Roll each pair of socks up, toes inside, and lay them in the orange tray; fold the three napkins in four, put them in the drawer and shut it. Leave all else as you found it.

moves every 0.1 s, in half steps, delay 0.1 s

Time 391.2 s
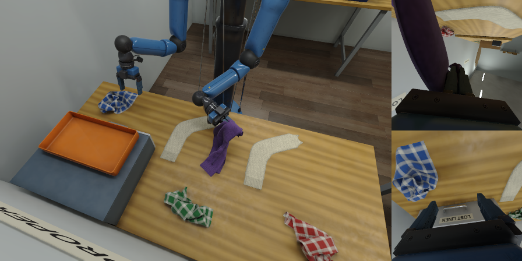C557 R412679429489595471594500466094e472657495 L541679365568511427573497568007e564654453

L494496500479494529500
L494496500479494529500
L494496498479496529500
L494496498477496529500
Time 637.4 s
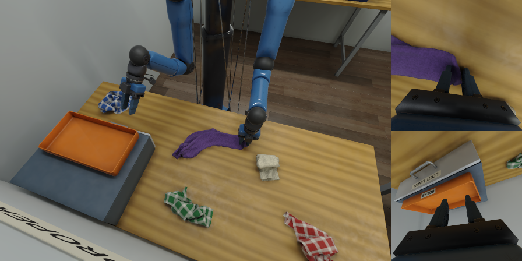C557 R424658380463579451580500439040e483663457 L556719371494600501598506482027e581659447

L493506502
L493506502502500499495
L493504502
L495506503500500500494
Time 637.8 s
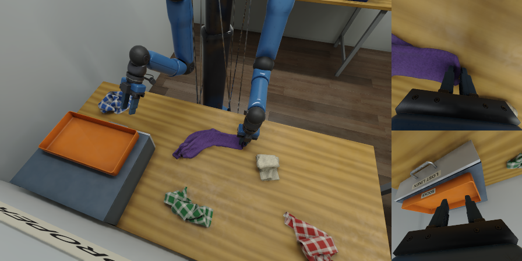C557 R424658380463579451580500439040e483663457 L555719371494600501598506482017e581659447

L495506503
L495506503501500498497
L495506503
L498504501502500501497
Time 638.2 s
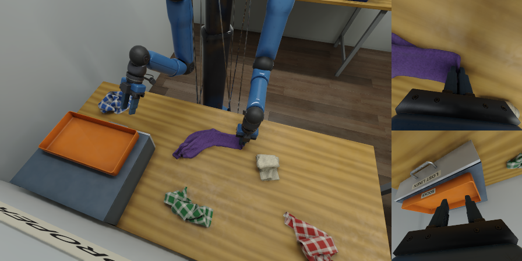C557 R424658380463579451580500439040e483663457 L554719371495600500598505482008e580659447

L499504502
L501506502
hold
L501504502501500498497
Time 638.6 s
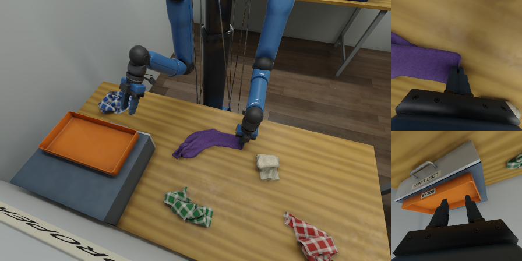C557 R424658380463579451580500439040e483663457 L553719371494600501598506482004e580659447

hold
hold
L500500500501500498504
L499498502500500494500
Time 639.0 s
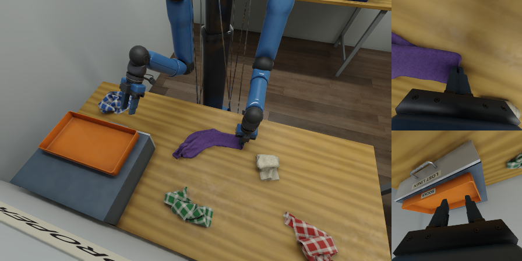C557 R424658380463579451580500439040e483663457 L553719371495600501598505482004e580659447

L497492503497502489500
L495484503497502482500
L491482504496502478500
L484482504495504476500
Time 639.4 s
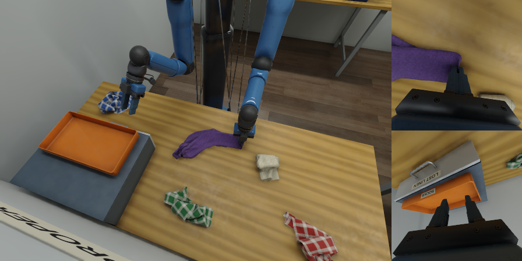C557 R424658379463579451580500439040e483663457 L553717372505600499598495481004e579659447

L480486505495506476500
L480492505496504478500
L479500507496504478500
L479506507495504480500
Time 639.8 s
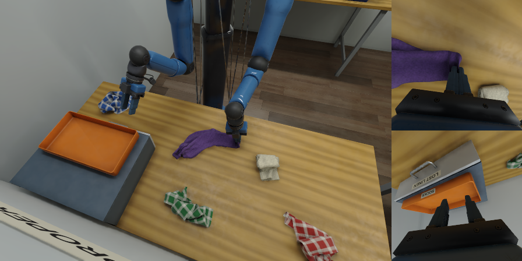C557 R424658379463579451580500439040e483663457 L548715373523597495595477478004e574658446

L480508505495502482500
L484510504496502486500
L489508503498502491500
L494506500499500496500
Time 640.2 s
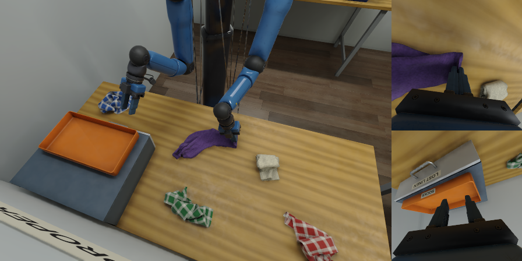C557 R424658379463579451580500439040e483663457 L544717374535593491590464477004e569657445

L498502499499500498500
hold
hold
L498500501502500501509
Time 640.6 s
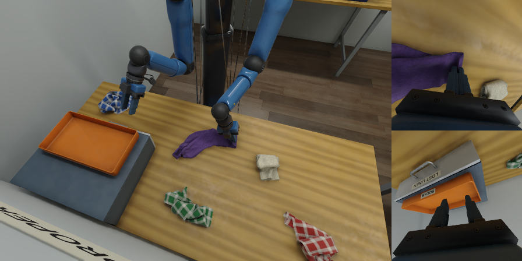C557 R424658379463579451580500439040e483663457 L544717374536593490590463477004e568656445

L498498501501500502510
L496496501501500504507
L493496502502500507517
L491494504504500509500
